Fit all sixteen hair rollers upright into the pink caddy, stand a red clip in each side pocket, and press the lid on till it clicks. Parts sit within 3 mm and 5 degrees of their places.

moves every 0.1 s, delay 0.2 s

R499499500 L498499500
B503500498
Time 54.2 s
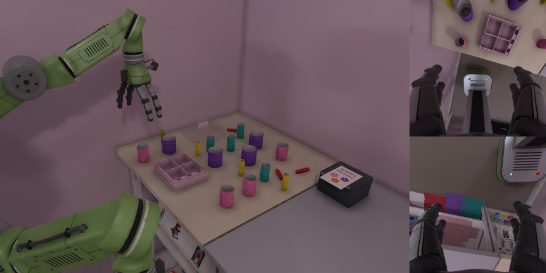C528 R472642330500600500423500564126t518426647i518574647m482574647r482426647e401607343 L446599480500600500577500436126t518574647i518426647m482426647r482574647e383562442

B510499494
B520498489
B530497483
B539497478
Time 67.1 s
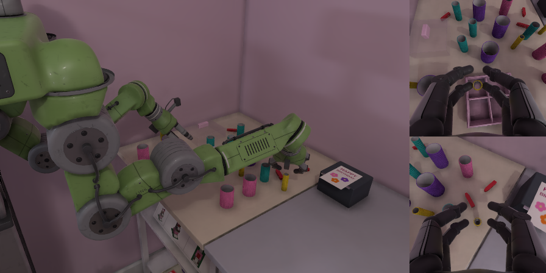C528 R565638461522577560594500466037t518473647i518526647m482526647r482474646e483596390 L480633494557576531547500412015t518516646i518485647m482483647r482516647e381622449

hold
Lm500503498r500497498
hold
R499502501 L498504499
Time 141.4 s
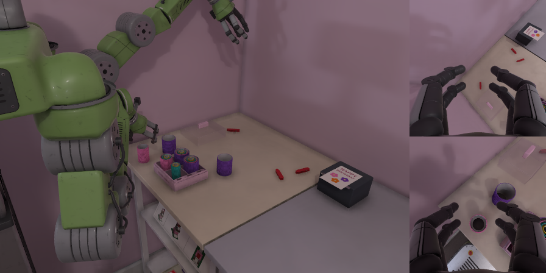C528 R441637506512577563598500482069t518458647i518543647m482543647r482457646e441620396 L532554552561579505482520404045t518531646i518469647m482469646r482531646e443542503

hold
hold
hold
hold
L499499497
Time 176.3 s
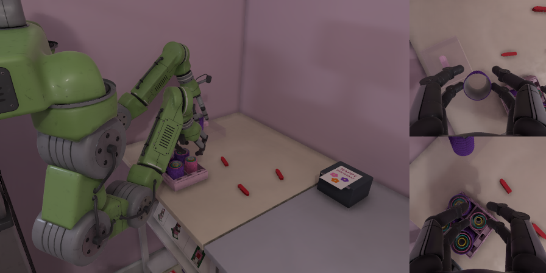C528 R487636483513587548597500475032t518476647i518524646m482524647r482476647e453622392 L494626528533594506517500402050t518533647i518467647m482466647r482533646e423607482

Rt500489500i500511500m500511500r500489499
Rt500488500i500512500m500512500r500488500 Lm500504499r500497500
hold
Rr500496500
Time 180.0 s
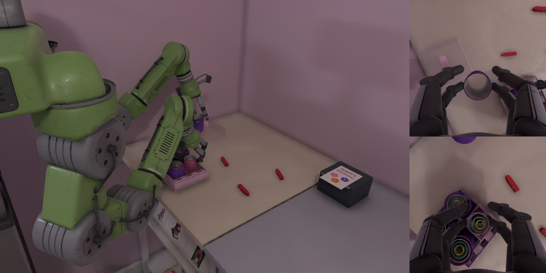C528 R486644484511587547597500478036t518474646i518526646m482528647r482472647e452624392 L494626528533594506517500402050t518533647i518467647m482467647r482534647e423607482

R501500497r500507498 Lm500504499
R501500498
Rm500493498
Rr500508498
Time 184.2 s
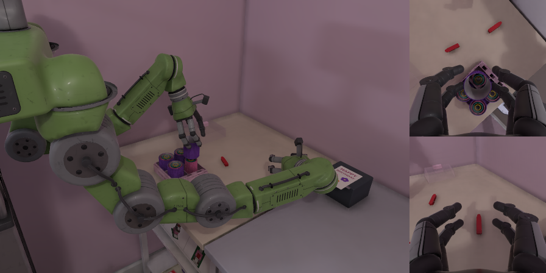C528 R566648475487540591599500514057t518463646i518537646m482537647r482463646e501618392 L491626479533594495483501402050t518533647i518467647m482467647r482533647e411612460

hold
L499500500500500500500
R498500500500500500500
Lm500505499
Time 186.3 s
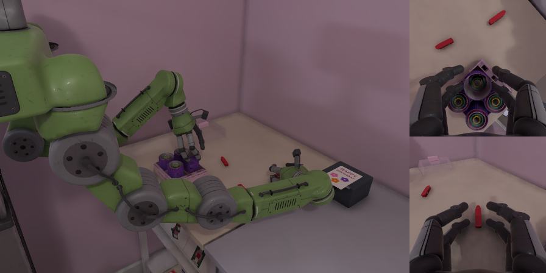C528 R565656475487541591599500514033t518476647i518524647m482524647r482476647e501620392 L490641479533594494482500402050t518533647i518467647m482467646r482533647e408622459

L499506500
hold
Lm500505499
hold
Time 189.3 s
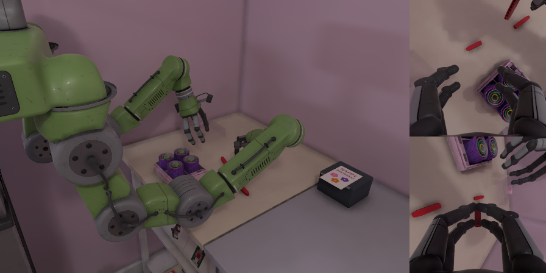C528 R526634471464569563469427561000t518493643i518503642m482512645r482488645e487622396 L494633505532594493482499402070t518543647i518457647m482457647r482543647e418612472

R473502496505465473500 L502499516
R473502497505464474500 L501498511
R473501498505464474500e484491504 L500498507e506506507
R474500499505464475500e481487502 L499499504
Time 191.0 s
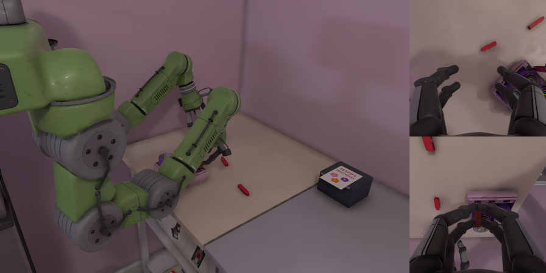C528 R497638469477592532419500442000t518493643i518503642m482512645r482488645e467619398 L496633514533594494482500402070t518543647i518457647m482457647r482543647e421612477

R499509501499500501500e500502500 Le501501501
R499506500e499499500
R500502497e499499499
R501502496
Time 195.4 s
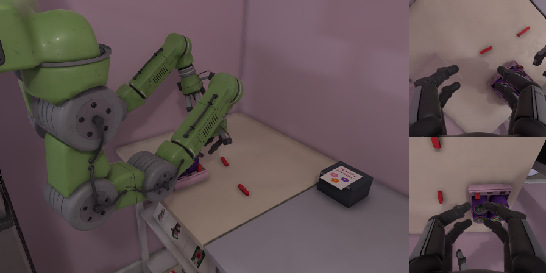C528 R497627469476592531419498442021t518481646i518518646m482519647r482481647e466602397 L496615514533594494482500402070t518543647i518457647m482457647r482543647e422594478

R499478499e501479500 L499478499e501478500
R499484499e500483500 L499484499e500482499
R499492499 L499492499
Re500497500 Le500497500
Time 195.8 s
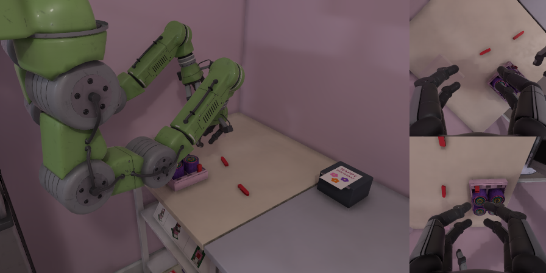C528 R497618469476592531419499442021t518481646i518518646m482519647r482481647e466593397 L496606514533594494482500402070t518543647i518457647m482457647r482543647e421585477

hold
hold
hold
R507494497 L503502492498506499500t500498500i500502500m500502500r500498500
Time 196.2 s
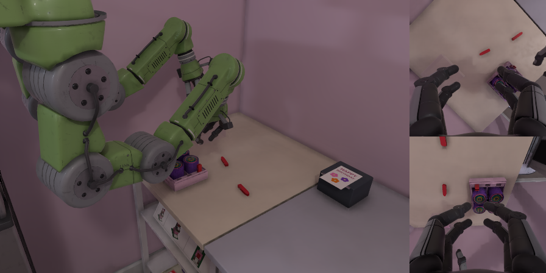C528 R497617469476592531419498442021t518481646i518518646m482519647r482481647e466592397 L496606514533594494482500402070t518543647i518457647m482457647r482543647e421584477

R517489496e510486504 L509507484494513498500t500492500i500508500m500508500r500492500
R530480496 L517513474490521496500t500488500i500512500m500512500r500488500e509503506
R539473497 L522518466486527493500t500488500i500512500m500512500r500488500
R543469500 L525522460484529490500t500488500i500512500m500512500r500488500
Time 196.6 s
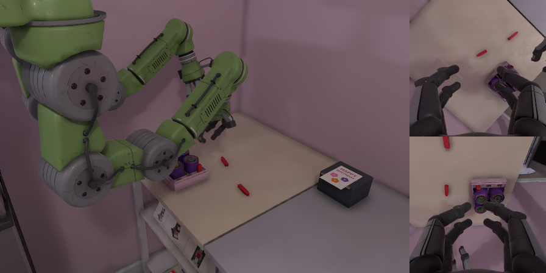C528 R502614468476592531419498442021t518481646i518518646m482519647r482481647e470587398 L498607510533593485471495405061t518538647i518461647m482462647r482539647e423584478

R543466503 L526521459483528487500t500497499i500504499m500504499r500495499
R540465508 L525521459483525485500t500491498i500513497m500513497r500487497
R537464513 L525521459483522483500t500497500i500503500m500503500r500496500
R533463520 L525523459484518482500t500494499i500507499m500507499r500493499
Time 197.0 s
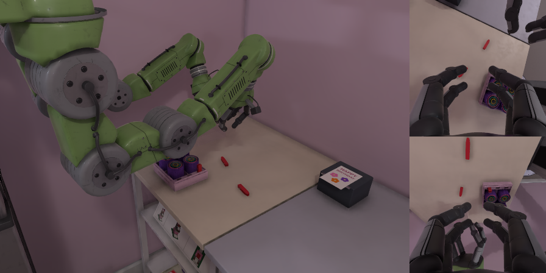C528 R521600470475592531419498442021t518481646i518518646m482519647r482481647e483573404 L510617491533579448431483430036t518526646i518474646m482474646r482526646e428588480

R530464525 L524526460485515481500t500501501i500498501m500498501r500502501
R526464530 L523529462486511482500i500498501m500498501r500502501
R522464535 L521533464488507483500
R517466539e518446526 L519538468491504485500
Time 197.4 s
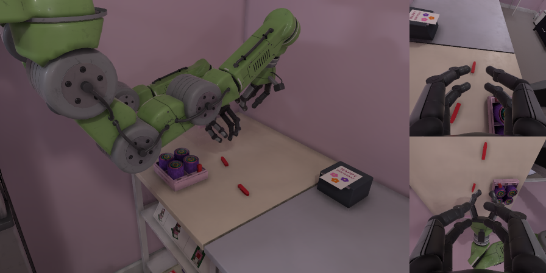C528 R533587478475592530419497441021t518481646i518518646m482519647r482481647e495557414 L519626476535560428415488449028t518522646i518478646m482478646r482522646e433593480

R512468540e513444526 L515543474493502487500e505509497
R508473537 L509540483496500491500e510506500
R505479531 L504534491498499495500e509502502
R502487520 L501522496e507499503
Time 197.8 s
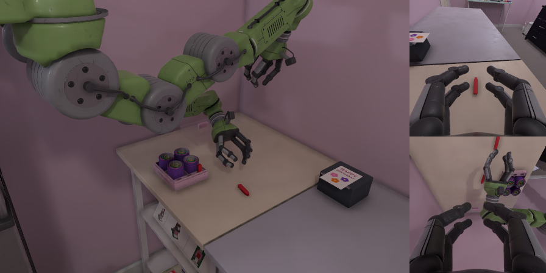C528 R541573495474592530419497441021t518481646i518519646m482519647r482481647e502535425 L527643463540542418410499456032t518524647i518476647m482476647r482524647e436597478

R500492510 L499511498e505498502
R498497503 L499503498e503498501
Le502498501
hold
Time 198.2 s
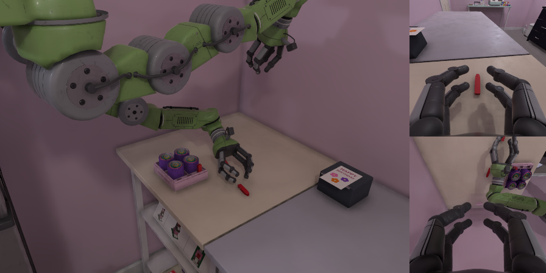C528 R542569501475592530419498442021t518481646i518519646m482519647r482481647e503528429 L528650463541540418411500455032t518524647i518476647m482476647r482524647e438597479

hold
hold
hold
hold
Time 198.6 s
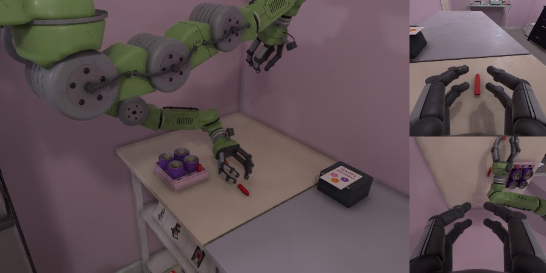C528 R542569501476592531419498442021t518481646i518519646m482519647r482481647e503528429 L528650463541541419411500455032t518524647i518476647m482476647r482524647e438597479

L498499499
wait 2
L499504500
L499509500
L498513499
L498512499500500500500
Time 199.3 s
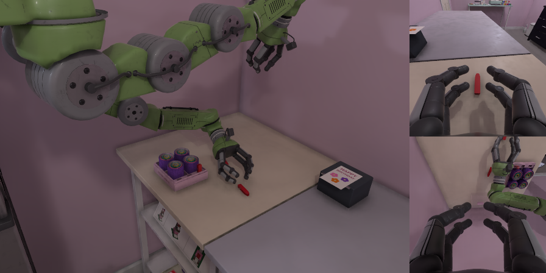C528 R542569501476592531419498442021t518481646i518519646m482519647r482481647e503528429 L528652463541541418411500455032t518524647i518476647m482476647r482524647e439597479

L498509499
L499504499
hold
hold
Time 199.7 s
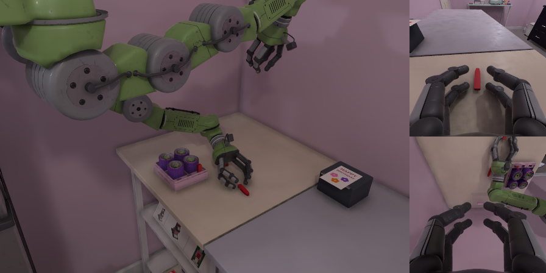C528 R542569501476592531419498442021t518481646i518519646m482519647r482481647e503528429 L528656463541540418411500455032t518524647i518476647m482476647r482524647e442594481

hold
hold
L498500499t500497500i500503500m500503500r500497500
L498501499t500492500i500508500m500508500r500492500
Lt500488500i500512500m500512500r500488500
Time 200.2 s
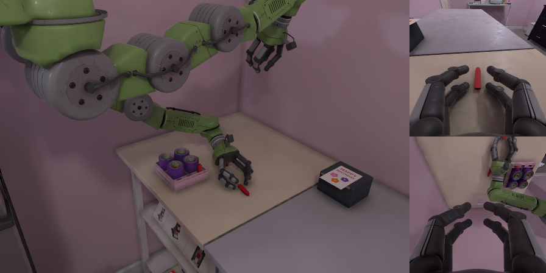C528 R542569501476592531419498442021t518481646i518519646m482519647r482481647e503528429 L528656463541540418411500455031t518523647i518476647m482476647r482524646e442594481

Lt500499499i500503499m500503499r500496499
L498501498t500493497i500511496m500511496r500485495
Lt500486494i500520491m500520491r500476490
L498500499t500481492i500525488m500525488r500470487
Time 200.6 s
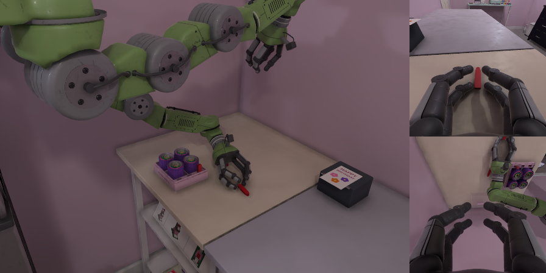C528 R542569501476592531419499442021t518481646i518519646m482519647r482481647e503528429 L528656463541540418411500455015t518516646i518485646m482484646r482520647e442594481

L498497499t500487495i500518492m500522490
L498488499i500514493m500521490r500476489
L497476498502500500500
L493462497506500503500
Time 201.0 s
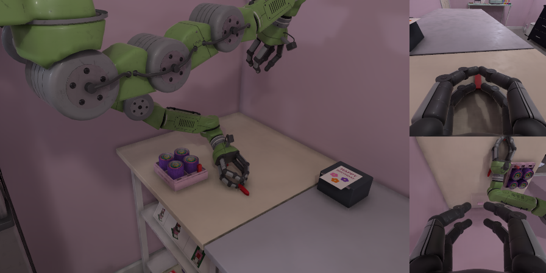C528 R542569501476592531419498442021t518481646i518519646m482519647r482481647e503528429 L528656463541541418411500455000t518506643i518496642m482489644r482513645e441595481

L487451496511499506500
L478451496521498511500e476507479
L469460495530498516500
L466474494535497520500
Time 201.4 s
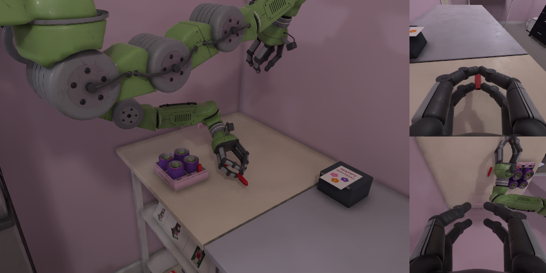C528 R542569501476592531419498442021t518481646i518519646m482519647r482481647e503528429 L525640462540552425411500454000t518506644i518496642m482489645r482513645e430600473

L465488495537496522500
L465498496537496523500
L465502497537496523500
L465504498537496524500
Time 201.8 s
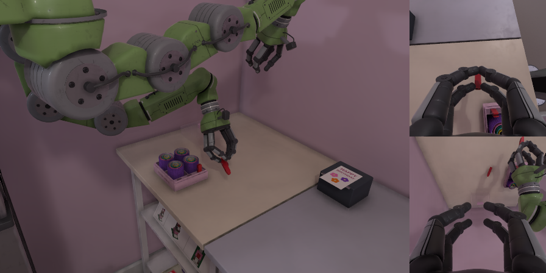C528 R542569501476592531419498442021t518481646i518519646m482519647r482481647e503528429 L510633462523590463414501449000t518506644i518496642m482489645r482513645e425597462

L464506498536496525500
L467506499533497523500
L472507500528498519500
L482507500518498512500
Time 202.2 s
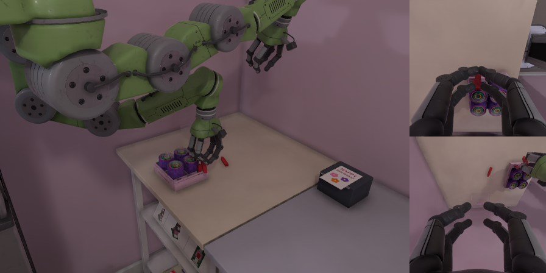C528 R542569501476592531419498442021t518481646i518519646m482519647r482481647e503528429 L495635462492599512417500444000t518506644i518496642m482489645r482513645e425591451

L491507500508499506500
L497504500
hold
hold
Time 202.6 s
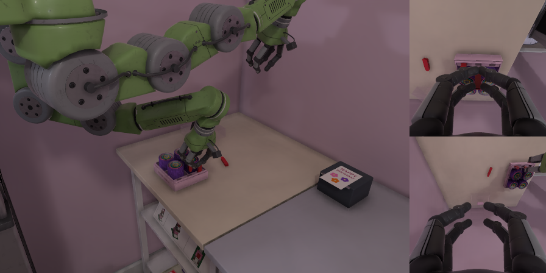C528 R542569501476592531419498442021t518481646i518519646m482519647r482481647e503528429 L489638463477592532418500442000t518506644i518496642m482489645r482513645e426590448

hold
L498505500500501501500
L498509501
L498509501
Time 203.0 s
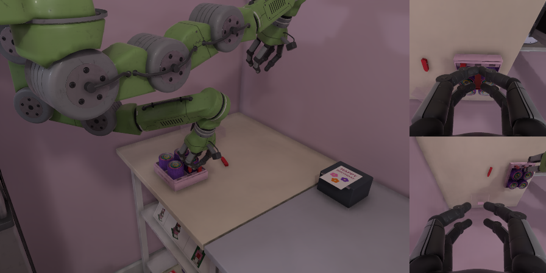C528 R542569501476592531419498442021t518481646i518519646m482519647r482481647e503528429 L489639463477592532418499443000t518506644i518496642m482489645r482513645e426590448

L499505501e501501501
L500503498e502497500
L500501497
L500501497
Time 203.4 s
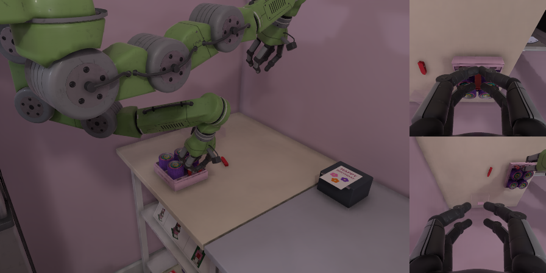C528 R542569501476592531419498442021t518481646i518519646m482519647r482481647e503528429 L489642464477592532418499443000t518506644i518496642m482489645r482513645e426591448

L500503499
L499509500
L498514501
L498513501
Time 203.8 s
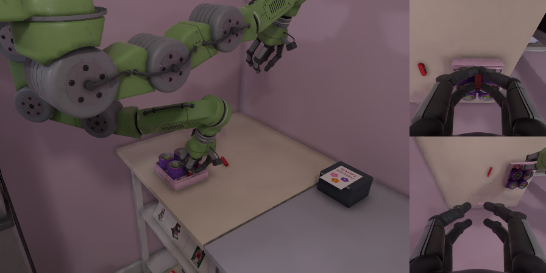C528 R542569501476592531419498442021t518481646i518519646m482519647r482481647e503528429 L489644463477592532418499443000t518506644i518496642m482489645r482513645e427592448

L498509501
L498505500
L498502500
hold
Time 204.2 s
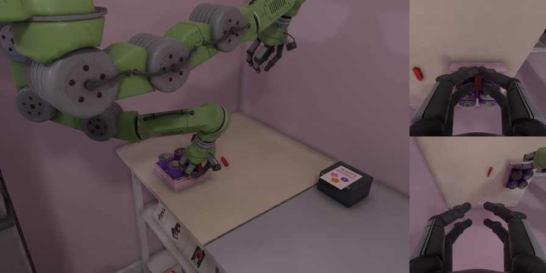C528 R542569501476592531419498442021t518481646i518519646m482519647r482481647e503528429 L489648463477592532418499443000t518506644i518496642m482489645r482513645e426594448

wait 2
Lt500492496i500512494m500519491r500479491
Lt500500499i500502499m500509496r500490496
Lt500509502i500490503m500497501r500501500
Lt500512503i500486504m500492502r500506501
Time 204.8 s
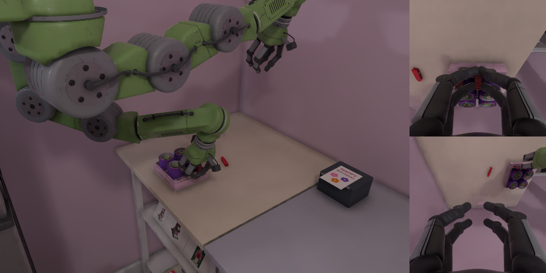C528 R542569501476592531419498442021t518481646i518519646m482519647r482481647e503528429 L489648463477592532418499443000t518507644i518495642m482489645r482513645e426594448

Li500487504m500492502
Lr500505501
Lm500498501r500502501
hold
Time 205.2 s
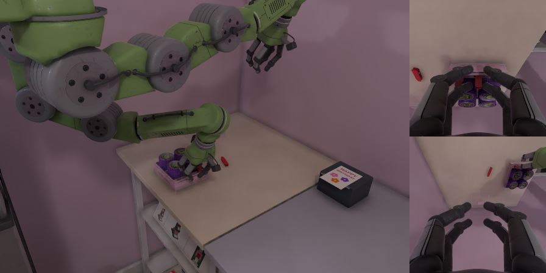C528 R542569501476592531419498442021t518481646i518519646m482519647r482481647e503528429 L489648463477592532418499443021t518519647i518482647m482481647r482519646e426594448

Lm500501500
hold
hold
R495506497500506504500t500495500i500505500m500505500r500495500 L499494500
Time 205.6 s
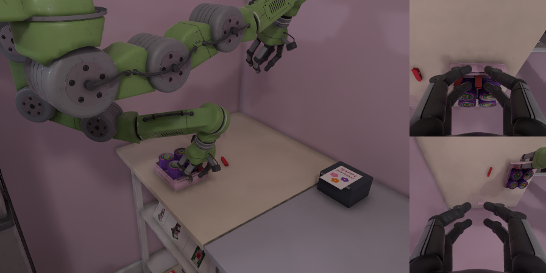C528 R542569501476592531419498442021t518481646i518519646m482519647r482481647e503528429 L489648463477592532418499443021t518519647i518481647m482481647r482519647e426594448

R492513495500514509500e502523495 L499487503500499500500
R488523493499523515500r500496500e500537490 L497481512500496498500e499485506
R486527492497530520500e498539486 L495478523500493497500
R484530492496533523500i500501500 L494480532500490495500
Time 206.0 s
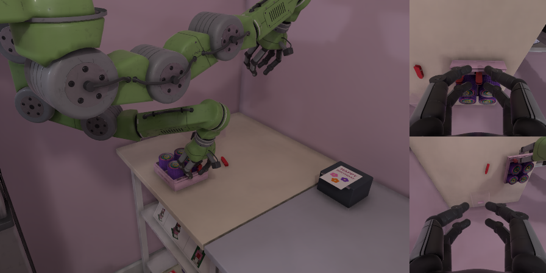C528 R540574500472589536410488458030t518477646i518523646m482523647r482476647e503537426 L488644466477592532419500441022t518519647i518481647m482481647r482519647e426592449

R483531493496533525500e495538483 L493486538500488494500
R483530494495533525500e494537484 L494490541500486494500
R484529494494533526500 L494494542500486494500
R485527495493532527500 L495496543501485494500
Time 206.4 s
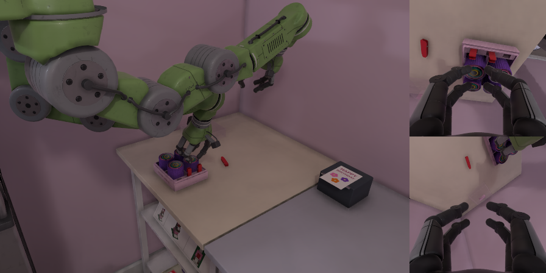C528 R534586498463580546410456504031t518476646i518524646m482524647r482476647e500553419 L486638480479594527430506429022t518519647i518481647m482481647r482519647e423589455

R485527496493531527500 L495498543501485493500
R486527497493530527500 L496498542500484493500
R486527497492530528500 L496498542500484493500
R487525497492530529500 L497498542500483493500
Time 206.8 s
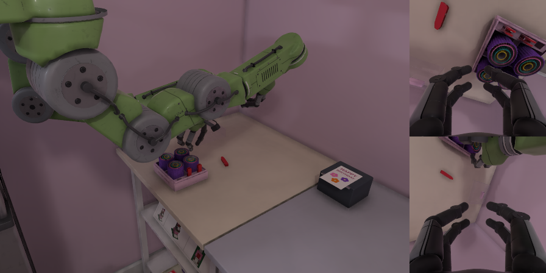C528 R528597497458570557443430544032t518476646i518524646m482524647r482476647e495564412 L485637498483596523448511415022t518519647i518481647m482481647r482519647e423590462

R488525498492529529500 L499498542500483493500
R489525498492528529500e488525487 L500498542499482493500e507486522
R490525498492528530500e488528488 L501498542499481493500e508484524
R491525498492527530500 L502497542499480493500
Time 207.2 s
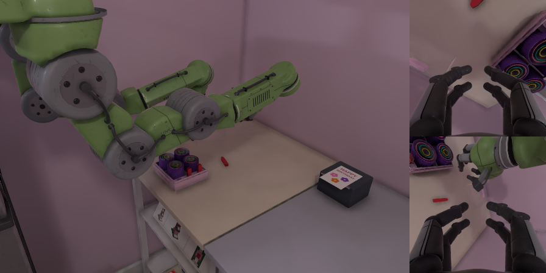C528 R523609497458559569505426567032t518476646i518524646m482524647r482476647e489573406 L485636517487598517476513404022t518519647i518481647m482481647r482519647e425587470

R492525498492527530500 L503498542499479493500
R492525498492526531500 L506497542498477493500
R493527498492526532500 L508498541498476493500
R494530498493525532500 L511498540497475493500
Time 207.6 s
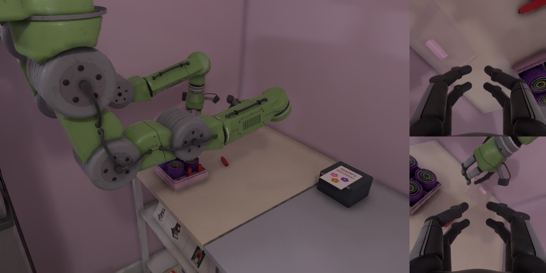C528 R520618496461551577554444563032t518476646i518524646m482524647r482476647e483582401 L487636533490599511503511401022t518519647i518481647m482481647r482519647e430581481

R494535497493525531500e494509495 L513498539497473493500e517481534
R495544497494523529500 L516499536497472493500e518478535
R496549497495520525500e496509497 L517501531497474494500e518476532
R497547497497513517500 L513505520497481496500
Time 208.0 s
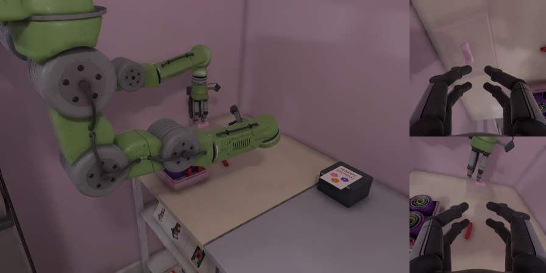C528 R519632496469543585589483542032t518476646i518524646m482524647r482476647e478586397 L492636549496600503541505409022t518519647i518481647m482481647r482519647e436572496

R498537498499507509500 L508507510499489497500
R499525498 L503509502500495498500
R499513498 L501505499
hold
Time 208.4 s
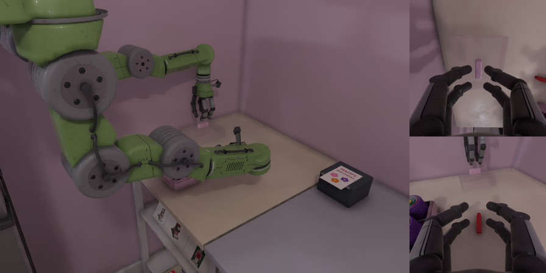C528 R518650496473541587595500530032t518476646i518524646m482524647r482476647e479590398 L496640556500600500558500419022t518519647i518481647m482481647r482519647e440567502

R499500499499500500500
hold
R499499500500500500500
hold
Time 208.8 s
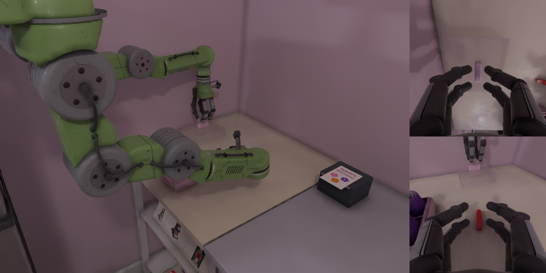C528 R518650496473541587595500530032t518476646i518524646m482524647r482476647e480590398 L496640555500600500558500418022t518519647i518481647m482481647r482519647e440567502

hold
hold
R499499498
L499499497
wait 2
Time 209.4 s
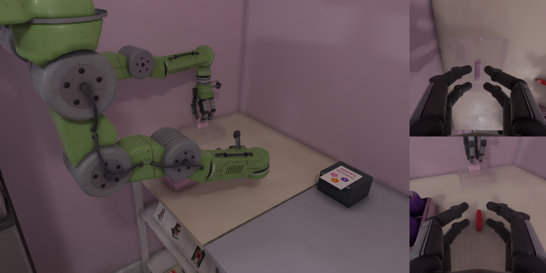C528 R518650495473541587595500530032t518476646i518524646m482524647r482476647e480591398 L496640555500600500558500418022t518519647i518481647m482481647r482519647e440567502

hold
Lt500505500i500495500m500495500r500505500
Lt500507500i500493500m500493500r500507500
hold
Li500496500
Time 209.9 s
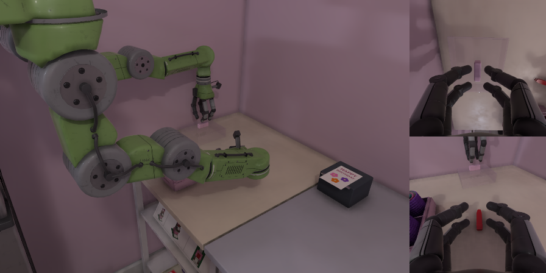C528 R518650496473541587595500530032t518476646i518524646m482524647r482476647e480591398 L496640555500600500558500418026t518521647i518479647m482479647r482521647e440568502

hold
hold
R500501499 L498502499
R500506500e503499502 L498509499e501508501
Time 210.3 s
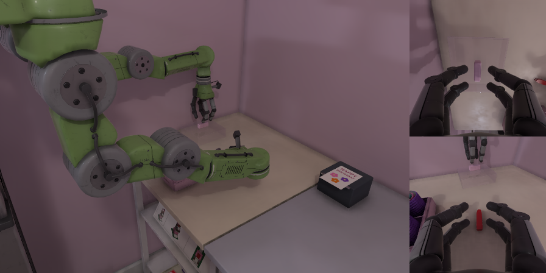C528 R518650495473541587595500530032t518476646i518524646m482524647r482476647e480591398 L496640555500600500558500418036t518526647i518474647m482474647r482526647e440568502

R500511501500501500500 L499515499
R500513501 L499519498
R500510500 L500515499
R500507499 L498511498
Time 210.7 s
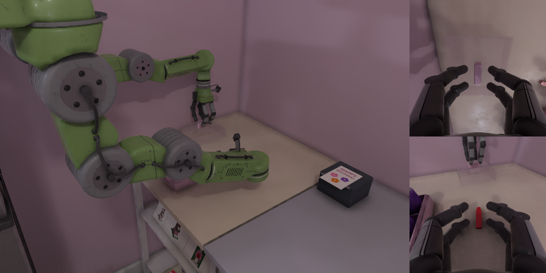C528 R518654496473541587596500529032t518476646i518524646m482524647r482476647e481592400 L496645555500600500558500418036t518526647i518474647m482474647r482526647e441570503

L498504498
R499501498
L499500498
hold
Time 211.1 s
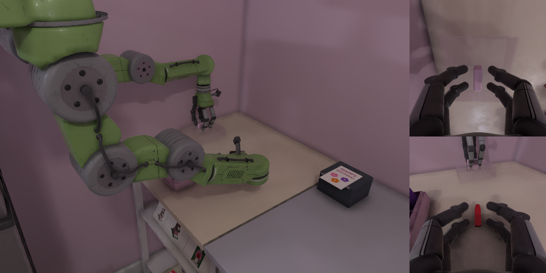C528 R518656496473541587596500529032t518476646i518524646m482523647r482476647e482592400 L496649555500600500558500418036t518526647i518474647m482474647r482526647e441571503

hold
Rt500505500i500495500m500494500r500506500
Rt500511500i500489500m500488500r500512500e500504500 Lm500500499
R499502499t500511500i500488500
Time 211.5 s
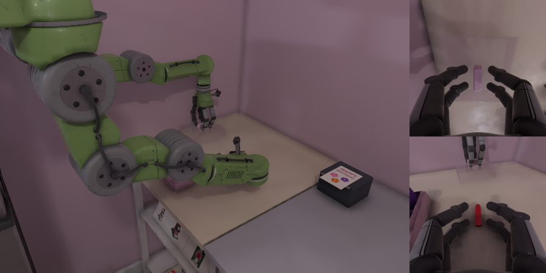C528 R518656496473541587596500529030t518477646i518523646m482523647r482476647e482592400 L496649555500600500558500418036t518526647i518474647m482474647r482526647e441571503

Rt500504499i500493498m500492497r500509497e499507499 Le501499501
Rt500510496i500484494m500483493r500519493
R499501499t500516493i500477489m500476488r500528487 Lm500500501
Rt500516493i500478489m500476488r500528487
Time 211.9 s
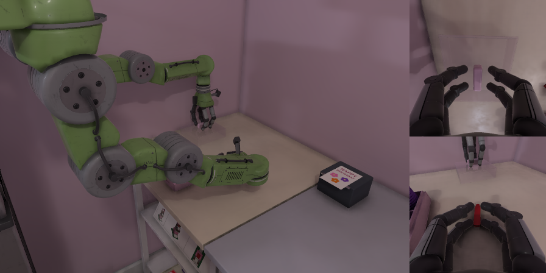C528 R518656496473541587596500529006t518488645i518510645m482511645r482485646e481594399 L496649555500600500558500418036t518526647i518474647m482474646r482526647e441571503

R500498499i500485492
R500489499e496502497 Le501498501
R500477499t500510495m500477489r500526488
R499461499i500486493m500478489r500525488
